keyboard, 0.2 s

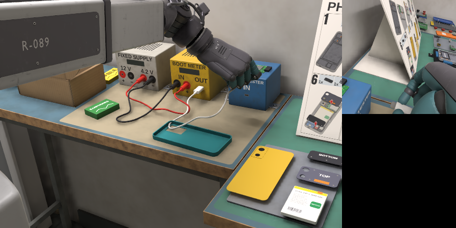R 132 413 922, 27 89 36, 81 0 -59, 0, tips 18 37 104, 19 60 104, 7 33 71, -8 29 64, -17 31 57. Base. Camera 505, -4 46 89, 100 8 0

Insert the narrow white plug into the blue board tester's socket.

> a4 f1 s20 k3 e7 j1 thumb 0 2 -1 index 1 -1 -1 ring -1 0 -1
